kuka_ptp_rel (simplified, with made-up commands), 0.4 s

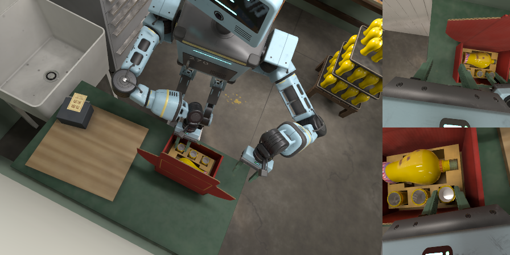R joints 105 12 -103 109 -135 86 105, 473 7 75, 52 -1 -85, -3 -100 -1, 38. L joints 92 51 -49 111 -112 96 35, 550 272 253, 42 -10 -90, -24 -97 0, 62. Torso joints 424. Base. Camera 820 -19 1137, -40 4 -92, -30 94 17

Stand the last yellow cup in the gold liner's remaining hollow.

R: PTP_REL {A1 -0.12, A2 -0.21, A3 -0.16, A4 -0.21, A5 -0.07, A6 0.09, A7 -0.01}
R: GRIP(32.6)
